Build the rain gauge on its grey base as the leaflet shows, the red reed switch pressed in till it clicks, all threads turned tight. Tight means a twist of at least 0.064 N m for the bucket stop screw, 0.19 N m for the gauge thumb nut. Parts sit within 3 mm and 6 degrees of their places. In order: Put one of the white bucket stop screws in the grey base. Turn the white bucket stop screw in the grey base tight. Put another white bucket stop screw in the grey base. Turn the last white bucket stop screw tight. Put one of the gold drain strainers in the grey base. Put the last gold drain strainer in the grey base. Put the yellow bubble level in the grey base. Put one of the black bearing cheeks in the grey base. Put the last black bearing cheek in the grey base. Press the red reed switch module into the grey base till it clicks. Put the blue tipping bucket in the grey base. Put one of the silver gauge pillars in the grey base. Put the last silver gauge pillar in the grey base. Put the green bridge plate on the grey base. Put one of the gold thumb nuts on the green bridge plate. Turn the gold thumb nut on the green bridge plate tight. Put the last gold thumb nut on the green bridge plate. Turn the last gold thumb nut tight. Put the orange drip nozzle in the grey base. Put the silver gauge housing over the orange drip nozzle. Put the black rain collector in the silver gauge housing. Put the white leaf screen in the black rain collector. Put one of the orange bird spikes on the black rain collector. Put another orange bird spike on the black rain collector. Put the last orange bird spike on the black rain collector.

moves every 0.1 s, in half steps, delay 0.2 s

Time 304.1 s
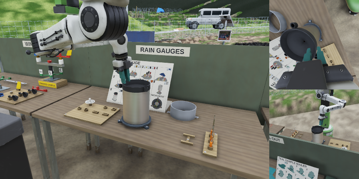C519 R488568488514598513429519432021e406512443

B501503500
B505512500
B511524500
B517535500
B521543500
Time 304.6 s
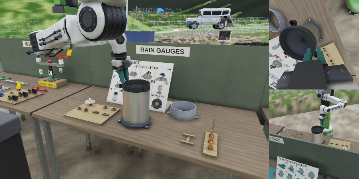C519 R485568490514598513429519432021e404512445

B524549500
B525553501
B524553501
R500498500 B523549500
B520542500
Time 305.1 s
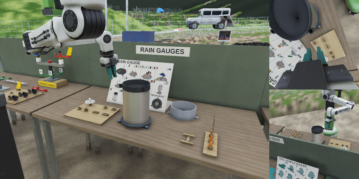C519 R465568512514598513429519432021e385512465

B515532500
B510521500
B505510500
hold
hold
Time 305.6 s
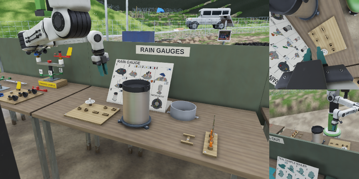C519 R451568527514598513429519432021e370512482

hold
hold
R493508506499500502507
R483520512
R474534523496500503500
R464544530496500505500
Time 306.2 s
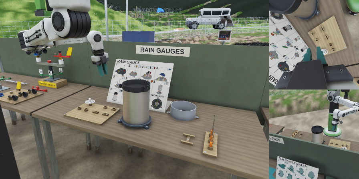C519 R451568527513598513429519432021e369512482

R454558538495500506500
R443568546495500506500
R436576552493502506500
R435578554492502507500
R435580554494500508500
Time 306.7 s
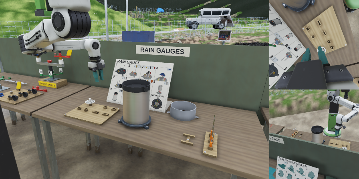C519 R440582536509599509428513431028e369517481

R438578553494500508500e523520517
R442570548495500506500e524516520
R449562543497500507500
R461556531497500505500
R475548519498500504500
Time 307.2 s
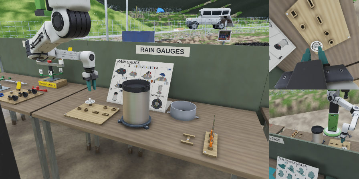C519 R423603550503600501427503431028e375523484

R489536510
R498524504
R502514501
R502506501
hold
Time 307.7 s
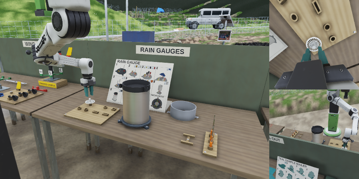C519 R417615555500600500427500431028e380528487

hold
hold
R498516499
R499532502
R500538500
R501532498500502500482
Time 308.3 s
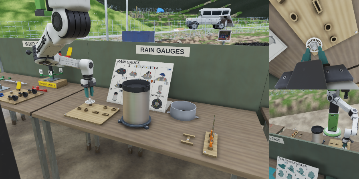C519 R417617555500600500427500431028e381530487

R500518500
R502506501500500500500
hold
hold
hold
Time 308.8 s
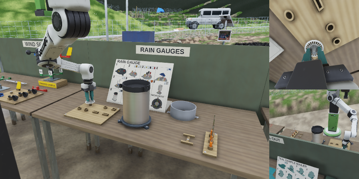C519 R417624556500600500427500432021e383533487

R500498500500500500496
hold
R500496500
R500484500
R500468500
R498444499e479466501
R501426498e475456502
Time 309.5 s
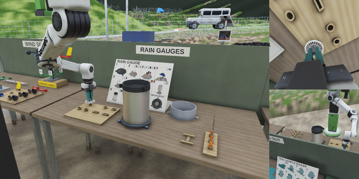C519 R417622556500600500427500432013e383533487

R511416492e474456499
R527418484e478460499
R550426468e484464501
R572434454
R585438445
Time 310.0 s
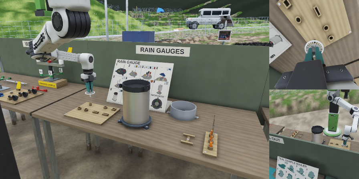C519 R419603554500600500427500432013e377522487

R593438442
R594440440e515478525
R596438441e522476532
R596438441e530480536
R596438441e538478542
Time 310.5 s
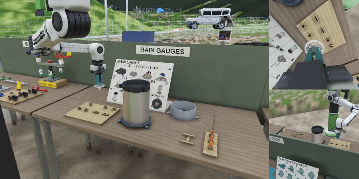C519 R442586540500600500427500432013e377516490

R594438440
R595438438
R594438440
R594440440
R594440440e582474551
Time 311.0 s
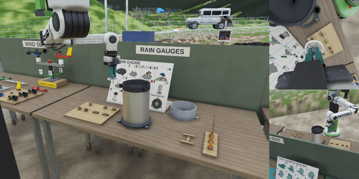C519 R468569523500600500427500432013e388510501

R593442442e592468549
R584452448
R572470454
R554498464
R541526473
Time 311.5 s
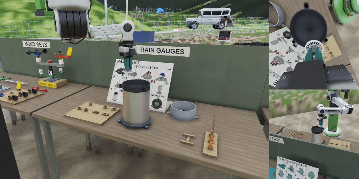C519 R492554508500600500427500432013e411504514

R525558483
R512582492e511542494
R505586498
R501576498
R498558499
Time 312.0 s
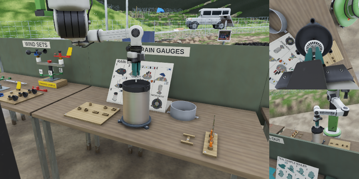C519 R502564502500600500427500432013e421510517

R500542500
R500528500
R500520500
R500512500
R500506500
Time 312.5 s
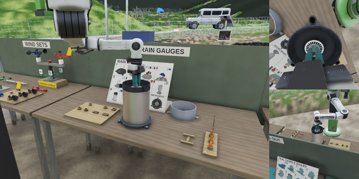C519 R502579502500600500427500432013e421518514

hold
hold
hold
R498502499
R498506499
R498508499
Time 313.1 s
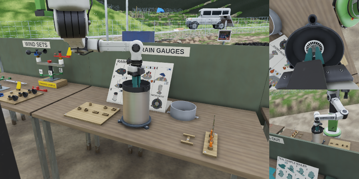C519 R502581502500600500427500432013e421519514

R500510500
R500510500
R500510500
R498510499
R500510500
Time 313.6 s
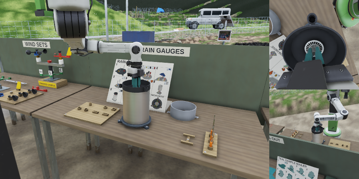C519 R502584502500600500427500432013e420521513

R500508500
hold
hold
R500500500
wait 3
R500500500500500500510
R500500500500500500508
hold
hold
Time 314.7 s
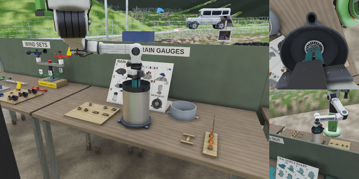C519 R502585502500600500427500432013e420522513

R500498500
R500486500
R500468500
R501446498
R499432497
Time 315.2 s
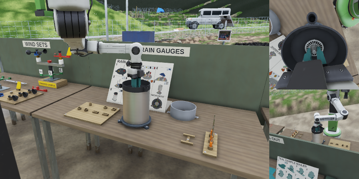C519 R502583502500600500427500432021e420521513

R500436500
R500452500
R500474500
hold
hold
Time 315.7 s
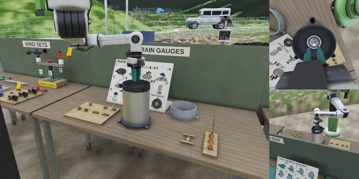C519 R502569502500600500427500432021e421514515

hold
B499499500
B497493500
B493484500
B488476500
B485469500
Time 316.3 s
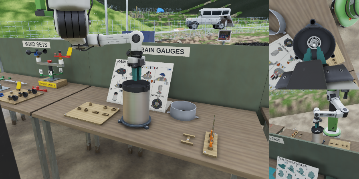C519 R503569500500600500427500432021e422514515

B482463500
B480458499
B479456499
B478456500
B479457500
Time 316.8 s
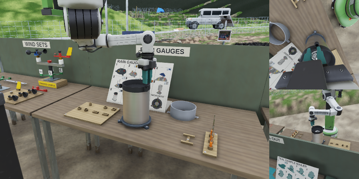C519 R519569483500600500427500432021e436514500

B481460499
B484466499
B487472500
B490480500
B494489500
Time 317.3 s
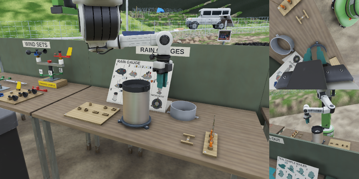C519 R536569466500600500427500432021e453514481

hold
hold
hold
hold
R514504498500500500505
R531512495
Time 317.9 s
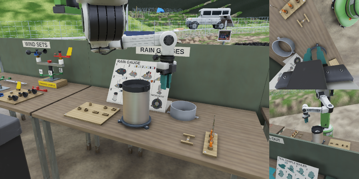C519 R539569462500600500427500432021e457514477

R553520491
R570526491
R592532488
R606538485e608514500
R615542485
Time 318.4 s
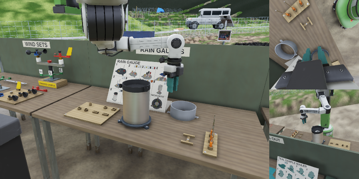C519 R549573461500600500427500432026e468516478

R619544485
R619544485
R616542483
R603538486e600506465
R589534489
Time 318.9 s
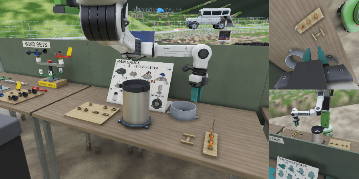C519 R580584457500600499427499432026e499521474

R565530493
R545530494
R522530499
R507528499
R500516500
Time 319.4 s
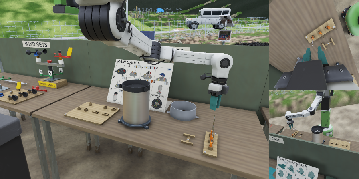C519 R601593455500600500427499432026e520524465

R500506500
R500502500500498500500
hold
hold
hold
